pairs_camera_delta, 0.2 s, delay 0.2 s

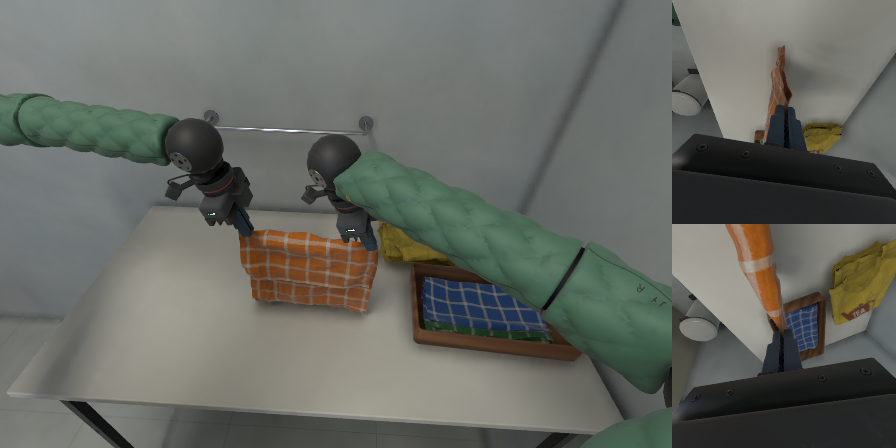R 69 38 677, 34 65 68, 15 -75 65, 3. L -186 10 702, 21 66 72, 14 -75 65, 3. Base. Camera 745, 2 -77 -64

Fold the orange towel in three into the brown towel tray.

R: position x=+56 y=-41 z=-39 rotation rx=+1.2 ry=+0.0 rz=-0.2 grip=+3 | L: position x=+55 y=-41 z=-40 rotation rx=+1.1 ry=+0.0 rz=+0.0 grip=+3 | base forward=+0 left=+0 turn_left=+0.0
